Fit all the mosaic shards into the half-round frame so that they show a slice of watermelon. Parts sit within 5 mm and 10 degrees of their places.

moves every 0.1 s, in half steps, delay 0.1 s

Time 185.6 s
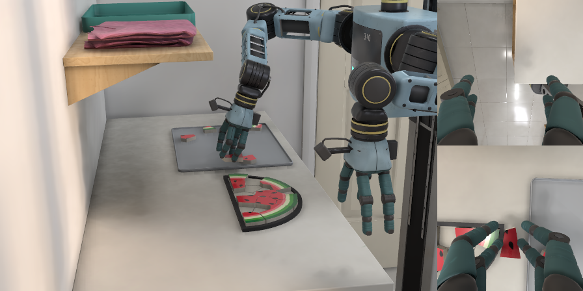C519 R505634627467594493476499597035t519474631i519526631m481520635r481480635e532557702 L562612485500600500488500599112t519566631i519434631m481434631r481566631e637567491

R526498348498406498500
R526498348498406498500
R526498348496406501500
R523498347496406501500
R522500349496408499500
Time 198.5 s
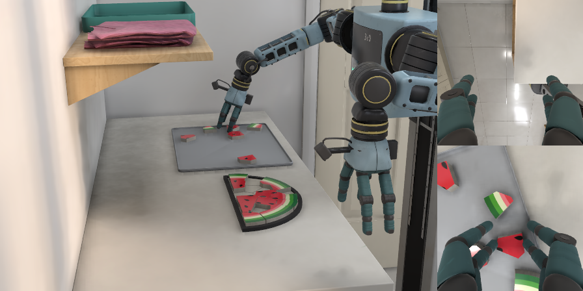C519 R504645734467594507519500598053t519465631i519535631m481529633r481471633e593565738 L562612485500600500488500599112t519566631i519434631m481434631r481566631e637567491

R501464496
R502446477
R505438450
R510450413500502500500e504504499
R511466380500504500500e488504500
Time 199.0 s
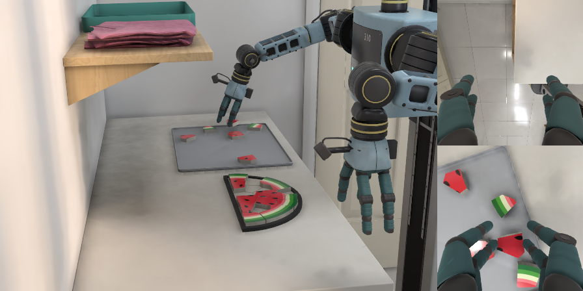C519 R505637729467594507520500598053t519465631i519535631m481529633r481471633e596565738 L562612486500600500488500599112t519566631i519434631m481434631r481566631e637567491

R513484357
R513492349
R513498347500502500500
R515500346
R515500346498504500500
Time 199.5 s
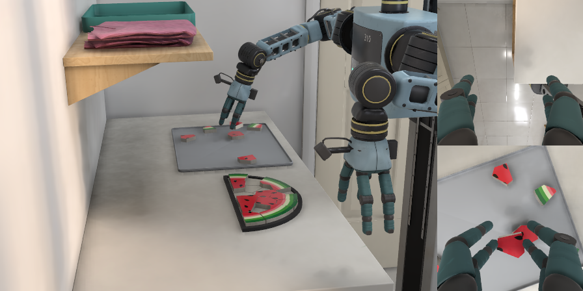C519 R507634703467594508522499598053t519465631i519535631m481529633r481471633e588564738 L562612486500600500488500599112t519566631i519434631m481434631r481566631e637568491

R515500346
R515500346498504498500e358474452
R515500346e351472433 Le500502500
R515498346498502500500e350472411
R515498348498502500500e359480395
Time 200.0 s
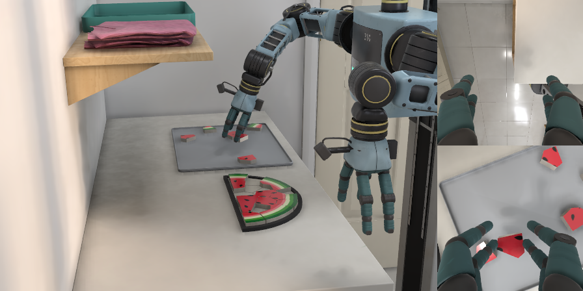C519 R509634671467594509524499597053t519465631i519535631m481529633r481471633e561559731 L562612485500600500488500599112t519566631i519434631m481434631r481566631e637567491

R515498348498504500500
R515500348
R515500346498502500500
R515498346498502500500
R515498346498502500500e434514350
